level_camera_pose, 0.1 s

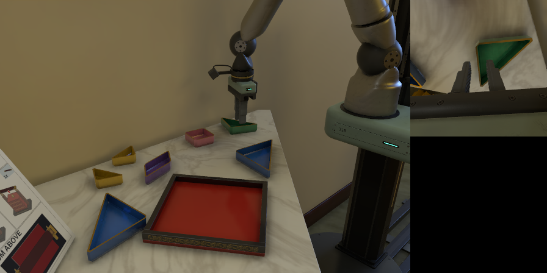R 106 395 1044, 0 100 0, -28 0 96, 24. Camera 449, 0 40 92, 100 1 0
R527599511500600500472500596024

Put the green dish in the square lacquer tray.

hold
